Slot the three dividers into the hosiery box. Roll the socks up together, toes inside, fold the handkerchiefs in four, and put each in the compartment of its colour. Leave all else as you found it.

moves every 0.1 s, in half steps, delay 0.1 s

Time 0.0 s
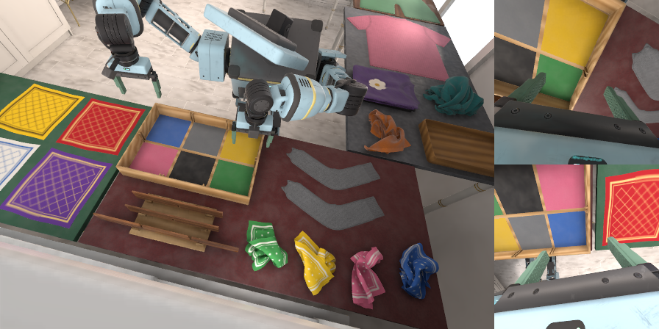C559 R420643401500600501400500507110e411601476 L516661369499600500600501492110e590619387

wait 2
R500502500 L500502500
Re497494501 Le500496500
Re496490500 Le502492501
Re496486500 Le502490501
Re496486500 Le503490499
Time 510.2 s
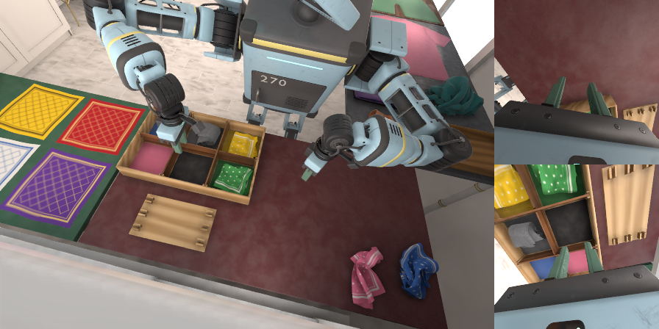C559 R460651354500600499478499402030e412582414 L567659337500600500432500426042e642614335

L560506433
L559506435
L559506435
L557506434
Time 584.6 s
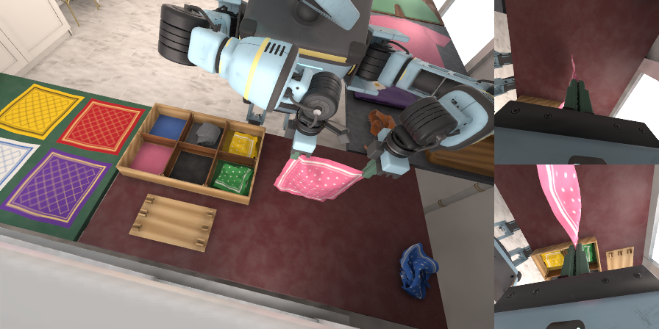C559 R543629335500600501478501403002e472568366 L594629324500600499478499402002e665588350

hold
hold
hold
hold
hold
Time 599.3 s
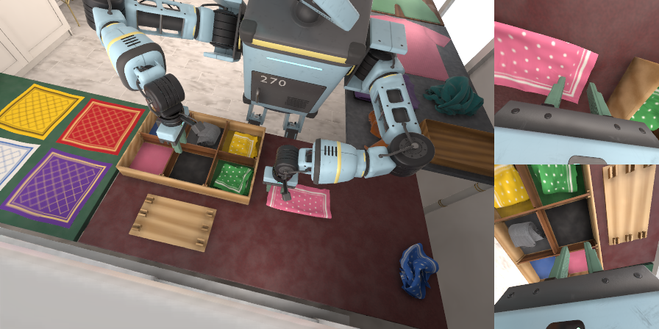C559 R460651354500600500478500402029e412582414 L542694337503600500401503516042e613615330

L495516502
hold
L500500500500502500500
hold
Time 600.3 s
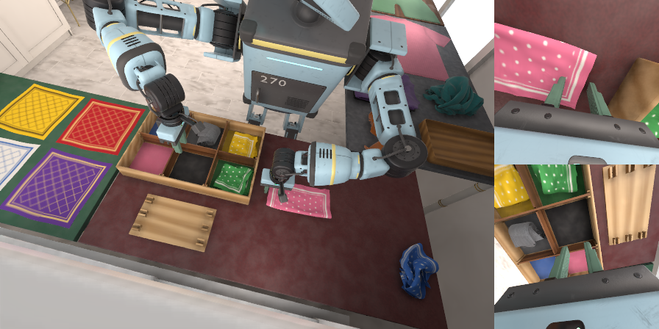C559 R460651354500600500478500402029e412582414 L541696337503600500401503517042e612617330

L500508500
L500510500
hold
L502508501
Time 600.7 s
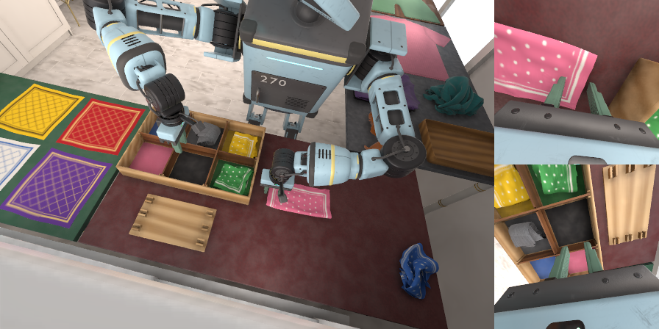C559 R460651354500600500478500402029e412582414 L541697337503600500401503517042e612617330

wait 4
L500508500500500500500
hold
L500506500501500498500
hold
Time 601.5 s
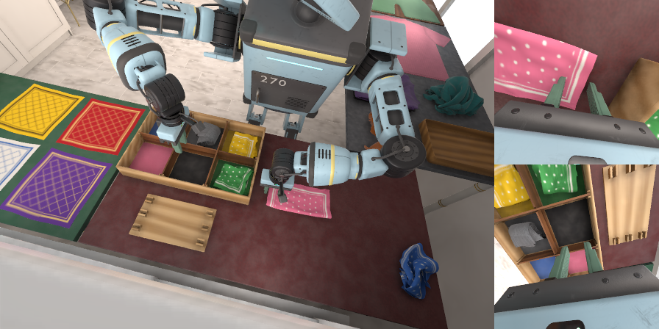C559 R460651354500600500478500402029e412582414 L541697337503600500401503517042e612618330

L502508501
hold
hold
L502508501500500500496
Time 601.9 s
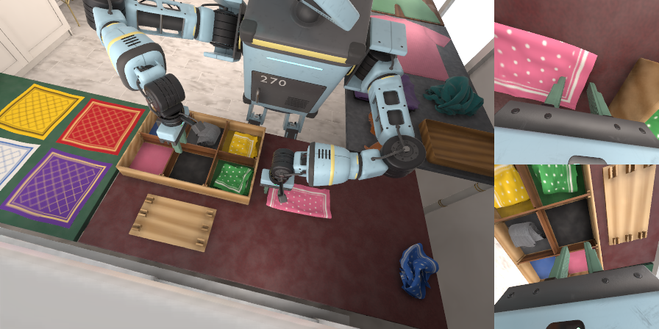C559 R460651354500600500478500402029e412582414 L541697337503600500401503517042e612618330

L504508500
L504508500501500498495
L506508500
L506508500500500500494
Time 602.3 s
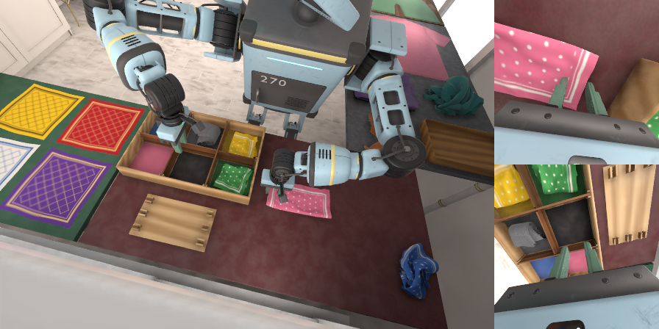C559 R460651354500600500478500402029e412582414 L542697337504600500401504517034e612617330

L509506499
L507508498500500500497
L507508498499500497500
L507508498499500497495
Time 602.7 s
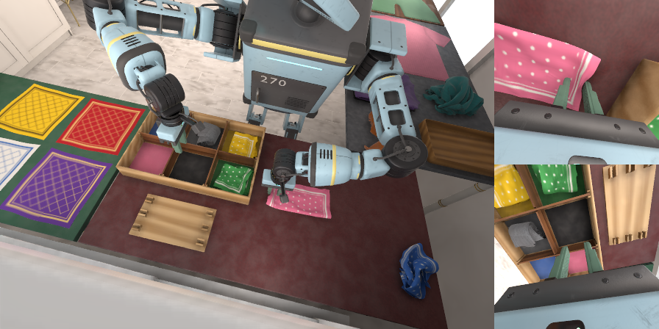C559 R460651354500600500478500402029e412582414 L543697337504600500401504517025e613617330

L509508499
L509508499501500498496
L509508499
L507508498501500498496
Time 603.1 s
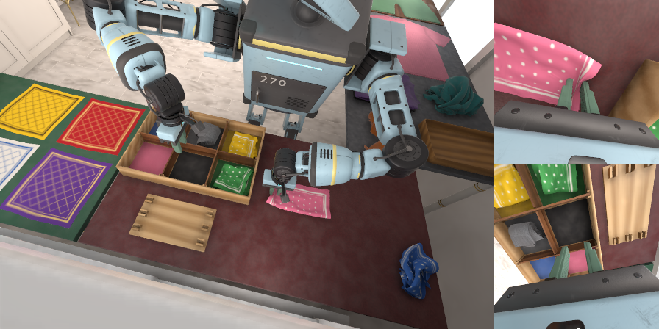C559 R460651354500600500478500402029e412582414 L544697337505600499402505517016e613617330

L509508499
L507508498501498498497
L509508499499498497500
L509508499499500497497
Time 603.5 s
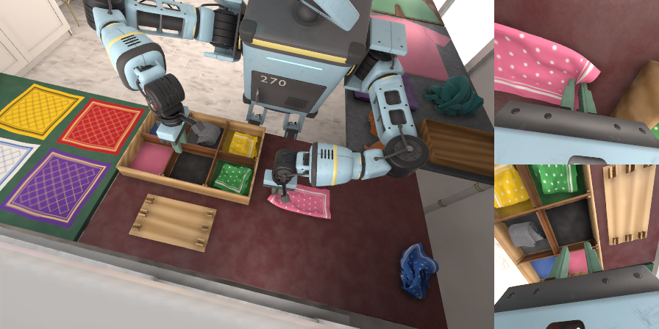C559 R460651354500600500478500402029e412582414 L545697337506600499402506517009e614617330

L510508497
L510508497501500498497
hold
hold
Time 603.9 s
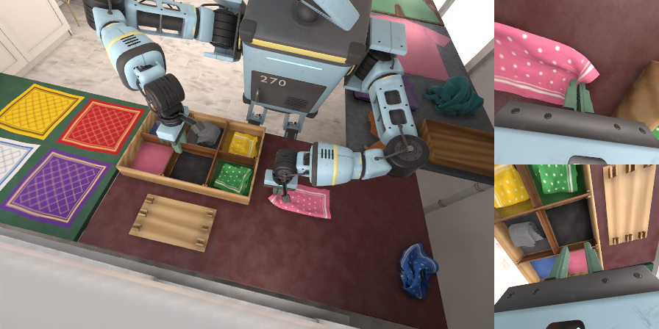C559 R460651354500600500478500402029e412582414 L546697337507600499402507517003e614617330

hold
hold
L505508498499500497504
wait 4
L505496498501500503500
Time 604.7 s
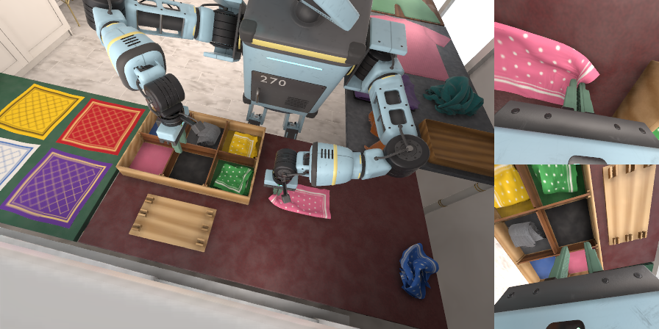C559 R460651354500600500478500402029e412582414 L546697337507600499402507517003e614617330

L510490497501498503500
L510480497502498505500
L511472498501500509500
L515468495502500511500
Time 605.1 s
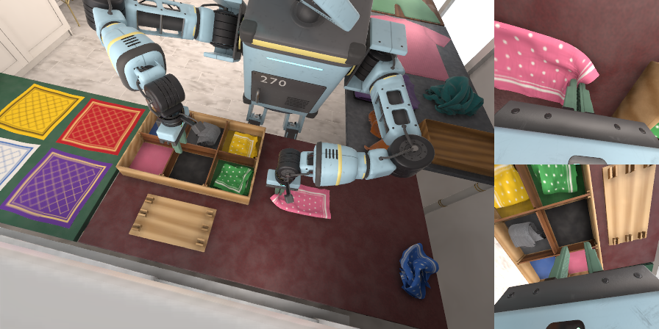C559 R460651354500600500478500402029e412582414 L547695336505600500401505516003e617616330

L517470496502500511500
L517470496503500510500
L516472498503500510500
L514476497503498510500
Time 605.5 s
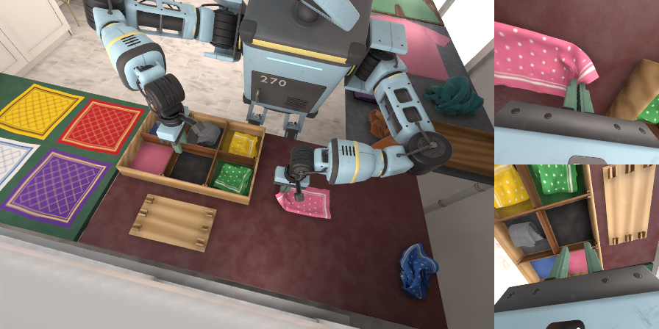C559 R460651354500600500478500402029e412582414 L551688335497600501401497516003e626613331

L510482497502500507500
hold
L500498500
hold
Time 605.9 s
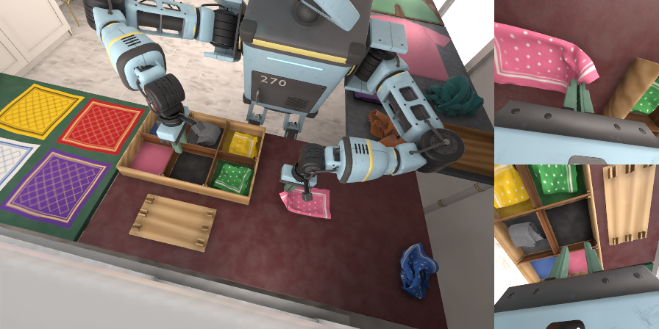C559 R460651354500600500478500402029e412582414 L553684335492600502402492516003e632611332

hold
L507496498500500504500
L514490497501500509500
L520484497503500514500
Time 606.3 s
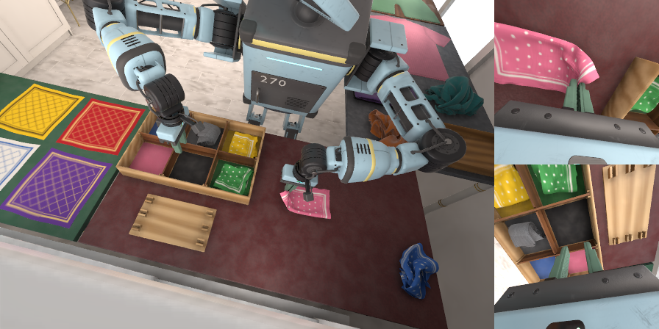C559 R460651354500600500478500402029e412582414 L554683335489599502402489516003e635611333

L525480497504500517500
L528480494504500519500
L528480494504500519500
L528482494504500519500
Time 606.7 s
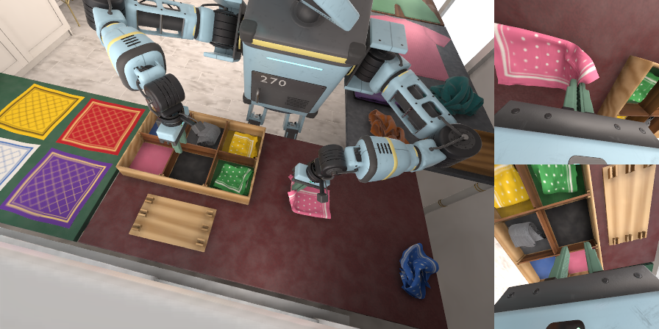C559 R460651354500600500478500402029e412582414 L559679334477597505404477516003e645611336

L530486494504500519500
L533492493504500517500
L534498494504500517500e551498535
L534502494502500516500
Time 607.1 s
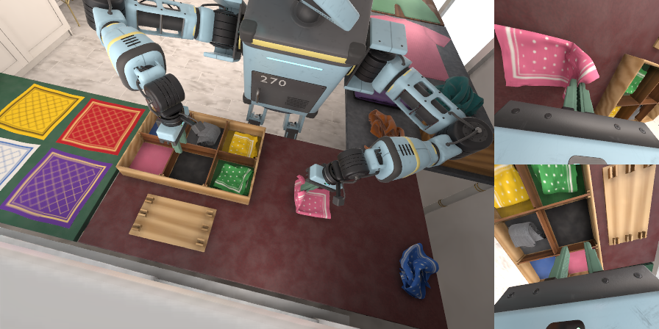C559 R460651354500600500478500402029e412582414 L566676333464593508408464515003e658611343

L535504492502500516500
L533506491502500516500
L533508493504498517500
L532512495504500517500
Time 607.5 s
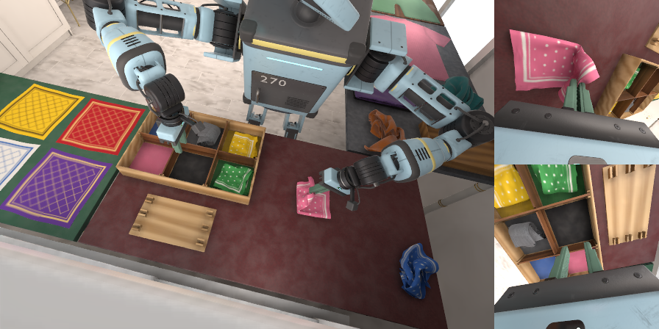C559 R460651354500600500478500402029e412582414 L573677331453588509413452514003e668612352

L530518494502500516500
L528520494503500514500
L527520496503500514500
L527522496503500514500
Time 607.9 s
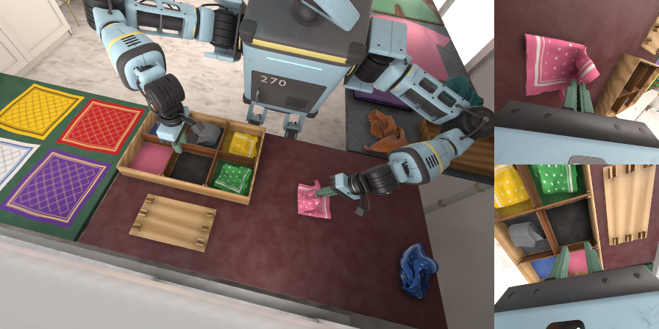C559 R460651354500600500478500402029e412582414 L579681330443581512420442513003e675614359

L527524496503500514500
L526526495503500514500
L521528495501500513500
L520530497501500513500
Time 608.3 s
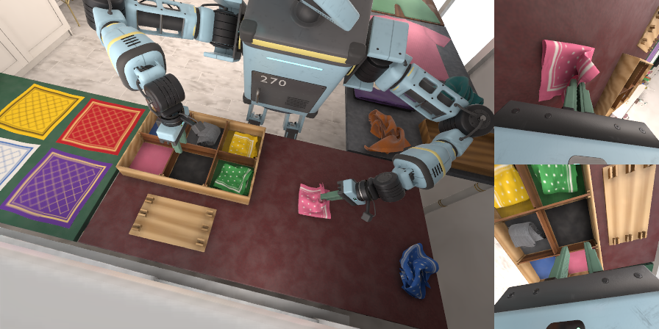C559 R460651354500600500478500402029e412582414 L585687329433573514427432511003e678617365

L518528498503500514500
L516524498502500511500
L511518498502500507500
hold
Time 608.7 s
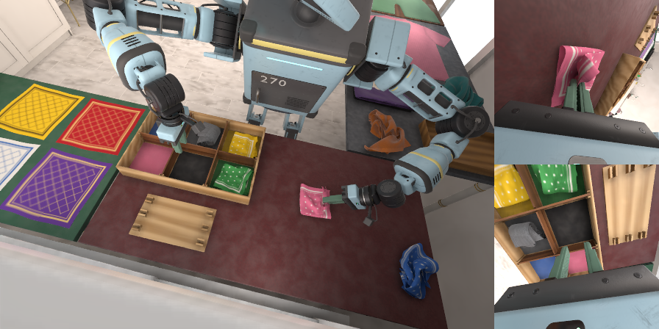C559 R460651354500600500478500402029e412582414 L588692328428568514433426510003e679620366

L500502500
hold
hold
L493496502499500502519
L491492501499500502522
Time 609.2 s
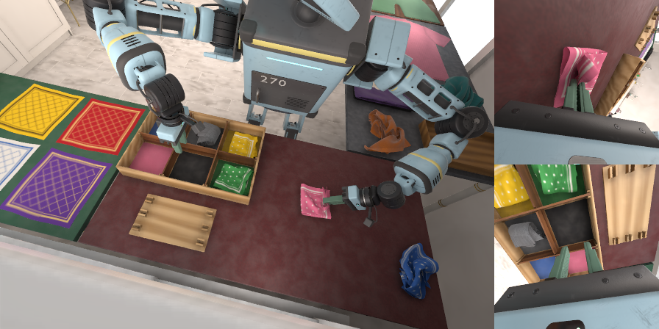C559 R460651354500600500478500402029e412582414 L589692328427567515434426510003e679620366

L507494498
L524498494
L532502495502500501500e510512519
L534504494e511528528
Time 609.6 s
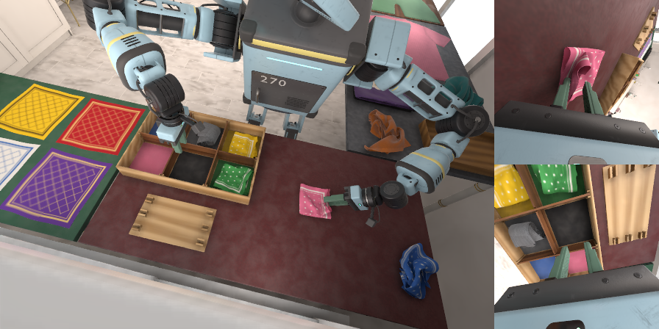C559 R460651354500600500478500402029e412582414 L591691327427567515434425510025e680620367

L534506494e509534531
L531502493499500497503e507530531
L521496495499500487500e504512517
L507486498496500477504
